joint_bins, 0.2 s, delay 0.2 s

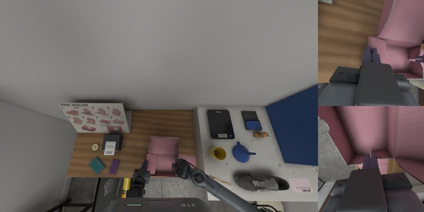R joints -21 34 -51 114 -9 -74 -20, 126 -124 866, 1 0 -100, 100 -5 1, 3. L joints -62 -8 -13 108 1 -5 -13, 139 89 887, 67 -17 -72, -13 -99 11, 8. Torso joints 641. Base. Head 0 69. Camera 216 0 1748, 36 0 -93, 0 -100 0

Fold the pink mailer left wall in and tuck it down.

130 128 126 125 129 130 128 18 128 128 128 128 128 128 128 119 128 128 128 128 128 128
